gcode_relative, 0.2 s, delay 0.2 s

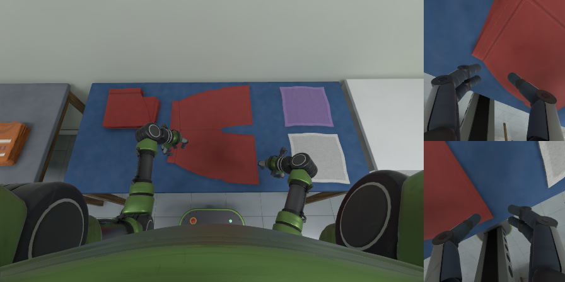R 347 -269 896, 8 -3 -100, -41 -91 -1, 47, tips 0 -33 146, 12 31 147, -12 31 147. L 448 172 911, 0 -1 -100, 41 -91 0, 46, tips 0 32 145, 12 -31 147, -12 -31 147. Base. Head 0 66. Camera 92 0 1814, 40 0 -91, 0 -100 0

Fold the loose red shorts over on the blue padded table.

T1 G91 G1 X-1.8 Y6.1 Z3.6 A0.1 B0.5 C-6.5 S47.6
T2 G91 G1 X1.8 Y7.2 Z1.3 A0.2 B-0.4 C6.1 S46.5
